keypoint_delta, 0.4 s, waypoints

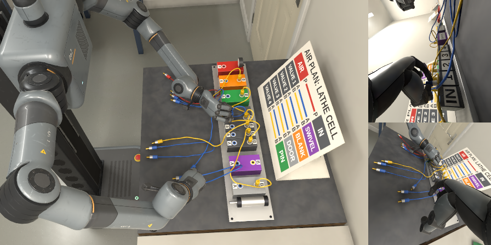R -29 1017 389, 0 100 -1, 54 1 84, 39, tips 17 9 116, 27 84 117, 6 44 75, -13 40 67. L 135 1062 707, 92 39 -2, -15 38 91, 0, tips 13 -33 107, 25 -54 111, 6 -45 63, -14 -43 56. Base. Camera 1137, -4 84 54, 100 5 0

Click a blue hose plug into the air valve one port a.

R500500500500501496504500504t500499500i500500500m500500500r500500500 L501525509499501494497503502t508477488i498524479m500500500r500500500 B500500499
